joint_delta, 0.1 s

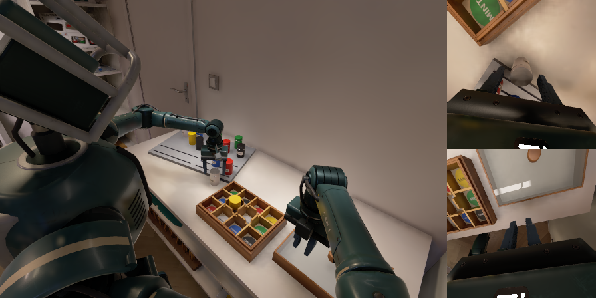R joints 102 48 -101 101 -83 87 -143, 469 -223 1012, 0 0 -100, 26 -97 0, 20. L joints 71 52 -79 97 78 -88 -77, 472 268 906, -1 0 -100, -85 52 1, 69. Torso joints 419. Base. Camera 127 -414 1500, 42 74 -53, 88 -48 2

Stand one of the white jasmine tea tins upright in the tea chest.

L494499498498495507495460 B500500500
